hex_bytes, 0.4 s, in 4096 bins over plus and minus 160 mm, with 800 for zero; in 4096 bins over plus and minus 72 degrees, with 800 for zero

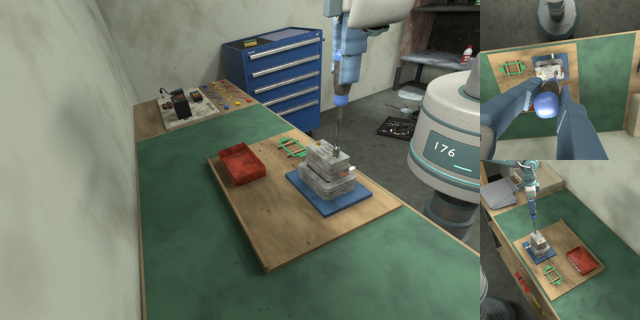R 171 156 439, 0 100 1, -3 1 -100, 32. Base. Camera 1317, -9 57 82, 99 16 0

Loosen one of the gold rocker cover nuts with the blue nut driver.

88B78B7FF7F97F724DD00800800800
